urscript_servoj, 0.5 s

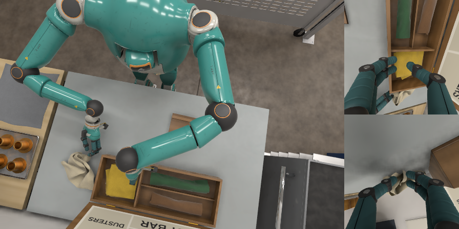R joints 69 52 -73 117 15 -85 26, 554 -170 885, 78 -14 -61, 37 88 28, 18, tips 0 -18 146, 12 17 147, -12 17 147. L joints 107 45 -82 83 -90 79 60, 582 90 1008, 25 0 -97, 97 -1 25, 20, tips 0 19 145, 12 -18 147, -12 -18 147. Torso joints 469. Base. Camera 462 205 1804, -16 -3 -99, -20 98 0
servoj([1.2021, 0.9105, -1.2788, 2.0359, 0.2704, -1.4789, 0.4616]) # right
rq_move(218) # right
set_thumb([0.000, -0.018, 0.146]) # right
set_index([0.012, 0.017, 0.147]) # right
set_middle([-0.012, 0.017, 0.147]) # right
servoj([1.8627, 0.7919, -1.4396, 1.4402, -1.5765, 1.3768, 1.0525]) # left
rq_move(215) # left
set_thumb([0.000, 0.019, 0.145]) # left
set_index([0.012, -0.018, 0.147]) # left
set_middle([-0.012, -0.018, 0.147]) # left
set_torso([0.469])
set_base([0.000, 0.000, 0.0000])

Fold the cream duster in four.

servoj([1.2024, 0.8979, -1.2761, 1.9690, 0.2710, -1.4271, 0.4436]) # right
set_index([0.012, 0.018, 0.147]) # right
set_middle([-0.012, 0.017, 0.146]) # right
rq_move(216) # left
set_thumb([0.000, 0.019, 0.146]) # left
set_middle([-0.012, -0.017, 0.146]) # left
set_base([0.000, 0.000, 0.0001])
